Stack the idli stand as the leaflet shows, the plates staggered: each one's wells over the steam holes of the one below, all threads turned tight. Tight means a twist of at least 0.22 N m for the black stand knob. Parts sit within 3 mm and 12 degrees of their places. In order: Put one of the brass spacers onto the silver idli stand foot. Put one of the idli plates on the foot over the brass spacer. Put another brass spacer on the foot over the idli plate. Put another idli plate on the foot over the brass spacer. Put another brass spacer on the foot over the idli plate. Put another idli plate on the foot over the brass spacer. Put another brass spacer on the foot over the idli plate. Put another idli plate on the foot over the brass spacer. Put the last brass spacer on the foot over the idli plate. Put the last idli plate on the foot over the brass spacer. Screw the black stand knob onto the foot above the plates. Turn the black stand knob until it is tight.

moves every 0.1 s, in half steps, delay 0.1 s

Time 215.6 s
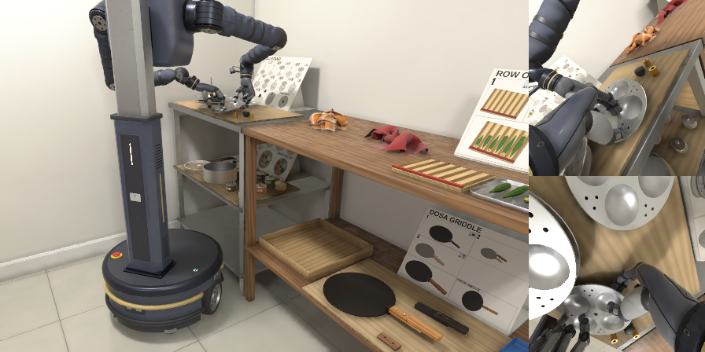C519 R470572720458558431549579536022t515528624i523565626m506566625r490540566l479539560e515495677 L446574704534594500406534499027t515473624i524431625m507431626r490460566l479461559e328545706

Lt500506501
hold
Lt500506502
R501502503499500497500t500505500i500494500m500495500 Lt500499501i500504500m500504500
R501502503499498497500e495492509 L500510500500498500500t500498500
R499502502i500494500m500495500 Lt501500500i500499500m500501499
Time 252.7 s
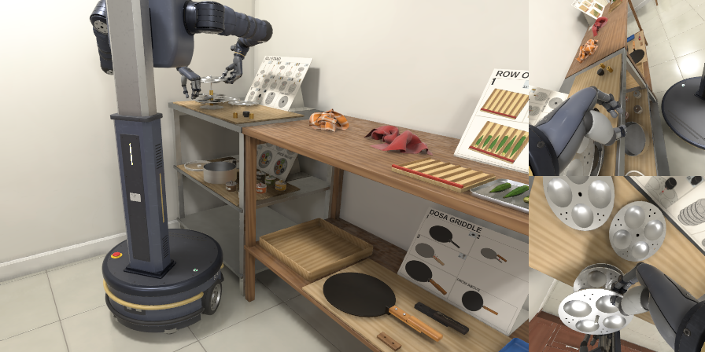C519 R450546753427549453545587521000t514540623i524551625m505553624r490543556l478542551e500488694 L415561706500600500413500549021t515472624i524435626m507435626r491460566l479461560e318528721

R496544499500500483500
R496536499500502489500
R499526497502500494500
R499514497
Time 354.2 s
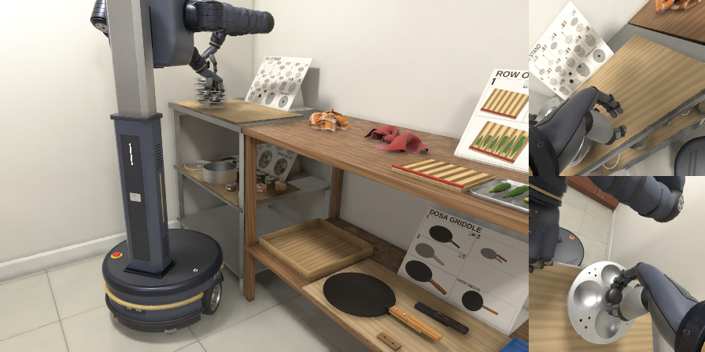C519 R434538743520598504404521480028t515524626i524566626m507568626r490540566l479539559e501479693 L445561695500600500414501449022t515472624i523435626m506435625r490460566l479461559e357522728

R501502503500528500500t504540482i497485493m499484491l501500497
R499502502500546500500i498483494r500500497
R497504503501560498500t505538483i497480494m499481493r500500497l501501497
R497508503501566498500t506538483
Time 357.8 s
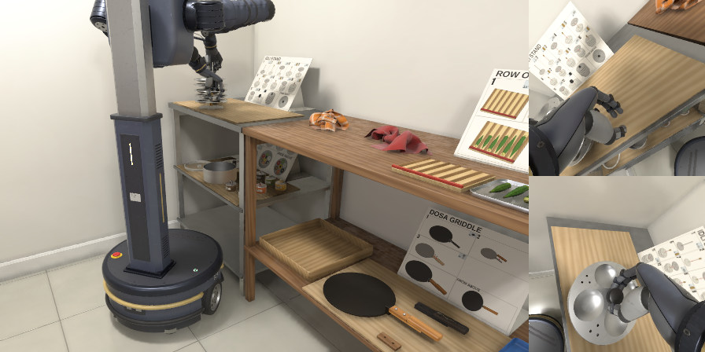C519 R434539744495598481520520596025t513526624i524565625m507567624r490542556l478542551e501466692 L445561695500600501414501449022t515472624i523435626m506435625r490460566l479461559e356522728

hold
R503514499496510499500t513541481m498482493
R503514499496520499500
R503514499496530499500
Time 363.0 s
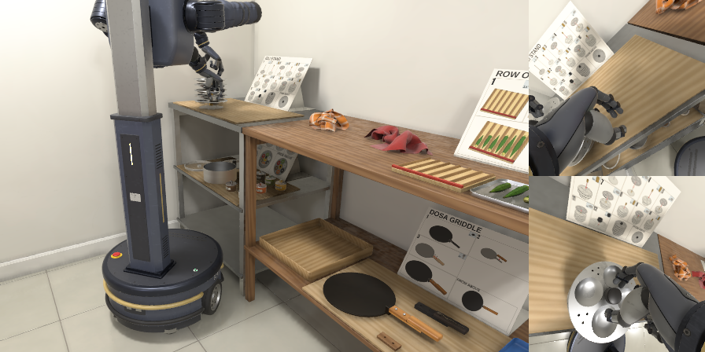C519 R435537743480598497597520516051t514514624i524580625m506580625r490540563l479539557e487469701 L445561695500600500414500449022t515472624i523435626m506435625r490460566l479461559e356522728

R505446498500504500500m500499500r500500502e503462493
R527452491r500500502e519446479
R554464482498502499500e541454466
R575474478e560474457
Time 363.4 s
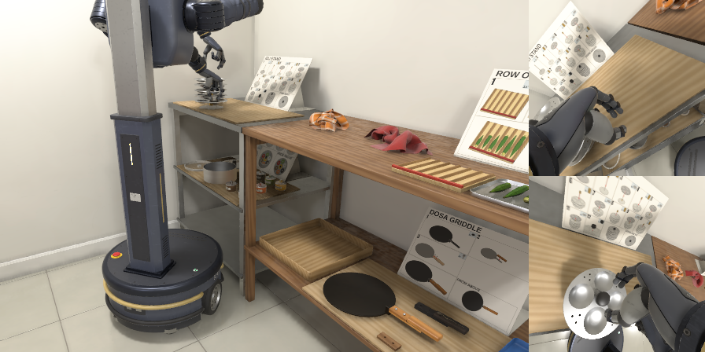C519 R439526742480598498597520513050t514514624i524580625m507580625r490540565l478539559e489460699 L445561695500600500414501449022t515472624i523435626m506435625r490460566l479461559e356522728

R582482476e566488452
R568488479e555492457
R546492486500500500500e536494469
R522496493
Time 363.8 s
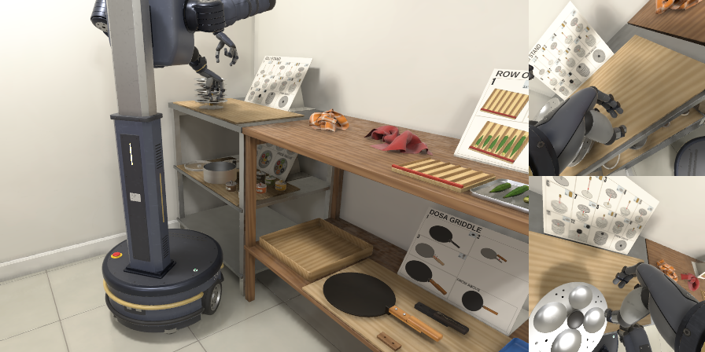C519 R455522737480598497597521513050t514514624i524580625m507579625r490540566l478539559e502456689 L446561695500600500414500449022t515472624i523435626m506435625r490460566l479461559e356522728

hold
hold
hold
hold
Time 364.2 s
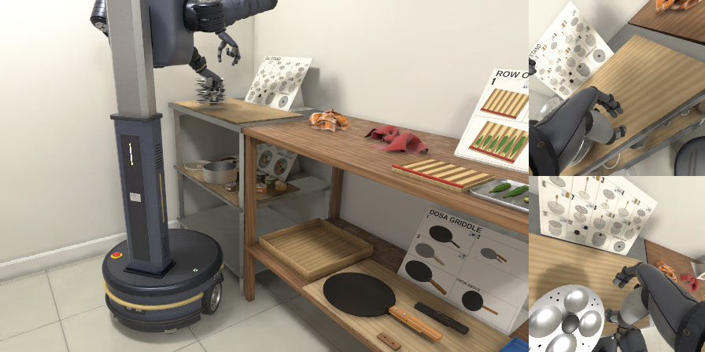C519 R456522737480598497597520513050t514514624i524580625m507579625r490540566l478539559e504456687 L445561695500600500414501449022t515472624i523435626m506435625r490460566l479461559e356522728

hold
hold
hold
hold
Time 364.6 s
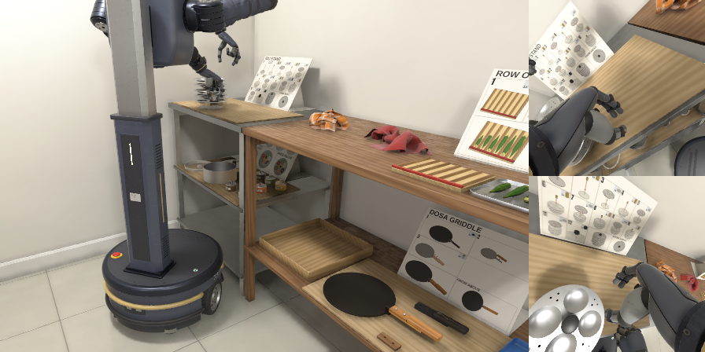C519 R456522737480598497597520513050t514514624i524580625m507579625r490540566l478539559e504456687 L445561695500600500414501449022t515472624i523435626m506435625r490460566l479461559e356522728

hold
hold
hold
hold
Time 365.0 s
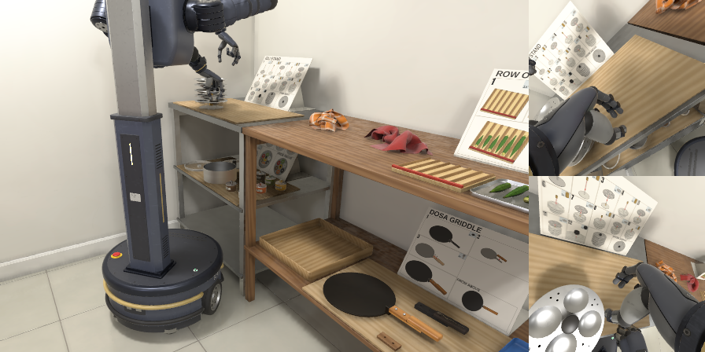C519 R456522737480598497597520513050t514514624i524580625m507579625r490540566l478539559e504456687 L445561695500600500414501449022t515472624i523435626m506435625r490460566l479461559e356522728

done
